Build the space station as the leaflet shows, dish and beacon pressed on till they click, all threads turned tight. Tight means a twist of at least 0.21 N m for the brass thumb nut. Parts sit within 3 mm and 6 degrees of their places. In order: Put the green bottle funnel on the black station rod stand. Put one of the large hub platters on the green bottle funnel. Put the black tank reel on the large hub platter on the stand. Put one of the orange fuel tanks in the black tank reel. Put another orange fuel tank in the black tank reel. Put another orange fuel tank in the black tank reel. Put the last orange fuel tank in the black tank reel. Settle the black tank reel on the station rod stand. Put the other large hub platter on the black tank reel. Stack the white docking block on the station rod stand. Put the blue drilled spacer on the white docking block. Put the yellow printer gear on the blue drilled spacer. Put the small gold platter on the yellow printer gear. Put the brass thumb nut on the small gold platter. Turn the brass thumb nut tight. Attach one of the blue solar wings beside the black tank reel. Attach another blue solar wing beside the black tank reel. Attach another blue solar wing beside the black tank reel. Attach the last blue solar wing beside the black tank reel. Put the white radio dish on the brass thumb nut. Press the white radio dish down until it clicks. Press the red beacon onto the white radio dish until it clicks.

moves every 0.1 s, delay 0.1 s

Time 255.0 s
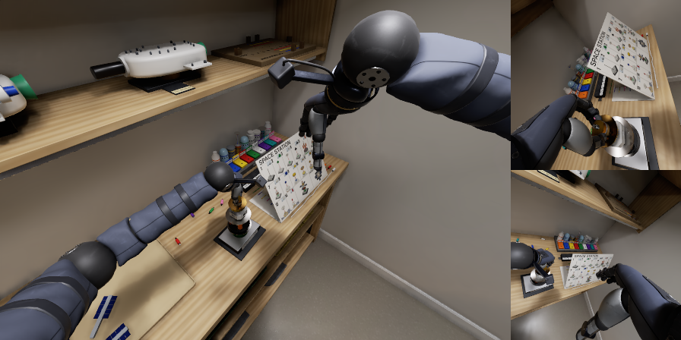C541 R526563338500600500496500600096t515488623i521606624m504606625r487607622l472604602e603537297 L481637369500600500490500400021t517472624i523436625m507436625r490457556l478459551e417602294 E498541

hold
L499498500500504500500
L499498500500520500500e486491500
L498498500500534500500
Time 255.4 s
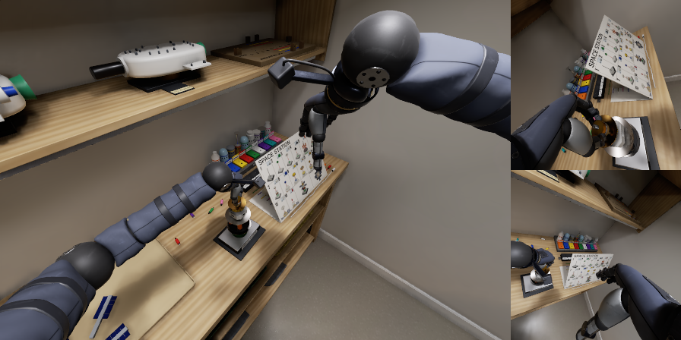C541 R526563338500600500497500600096t515488623i521606624m504606625r487607622l472604602e603537297 L481637369500600500483500401021t516472624i523436625m506436625r490457556l478459551e416602293 E498541

L498498500500526499500
hold
hold
Lt496480493
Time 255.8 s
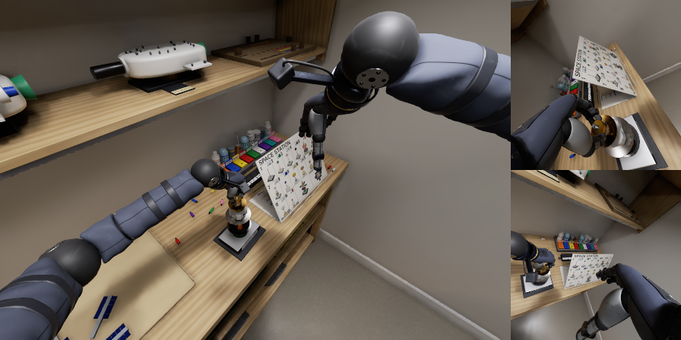C541 R526563338500600500497500600096t515488623i521606624m504606625r487607622l472604602e603538297 L481637369500600500455500410021t516471624i523435625m506436625r490457556l478459551e411599293 E498541

L499498500500503500500
L499498500500520500500
L499498500500534500500
L499498501500526500500
